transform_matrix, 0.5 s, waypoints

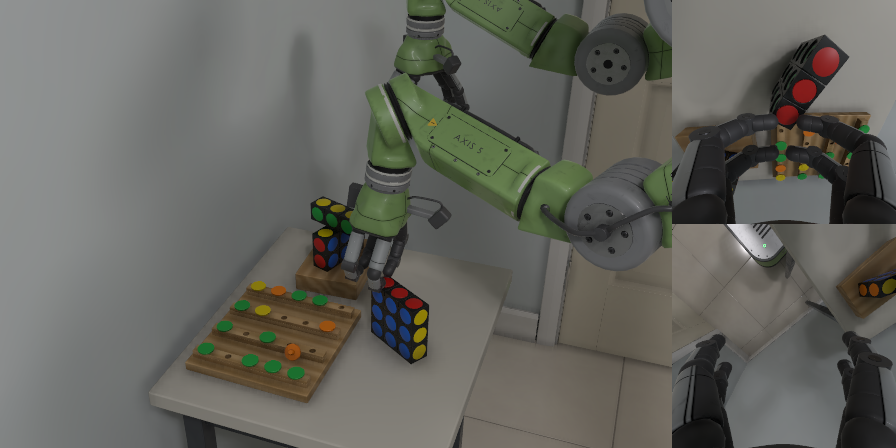R 460 -260 966, 0 0 -100, 65 76 0, 126, tips 18 -74 147, 18 74 147, -18 74 147, -18 -74 147. L 440 71 870, 12 6 -99, 4 100 7, 17, tips 19 20 131, 18 -14 131, -18 -13 129, -18 10 129. Base. Camera 156 949 1518, 31 -80 -52, -94 -35 -2
right matrix: -0.756 0.654 0.002 0.460 0.654 0.756 0.000 -0.260 -0.001 0.001 -1.000 0.966; gripper: 0.126; thumb: 0.018 -0.074 0.147; index: 0.018 0.074 0.147; middle: -0.018 0.074 0.147; ring: -0.018 -0.074 0.147
left matrix: -0.992 0.044 0.116 0.440 0.052 0.997 0.062 0.071 -0.113 0.068 -0.991 0.870; gripper: 0.017; thumb: 0.019 0.020 0.131; index: 0.018 -0.014 0.131; middle: -0.018 -0.013 0.129; ring: -0.018 0.010 0.129
base: 0.000 0.000 0.000

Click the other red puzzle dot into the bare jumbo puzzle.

left matrix: -0.992 0.045 0.117 0.441 0.052 0.997 0.063 0.073 -0.114 0.068 -0.991 0.872; gripper: 0.034; thumb: 0.019 0.024 0.131; index: 0.018 -0.025 0.131; middle: -0.018 -0.022 0.130; ring: -0.018 0.022 0.130
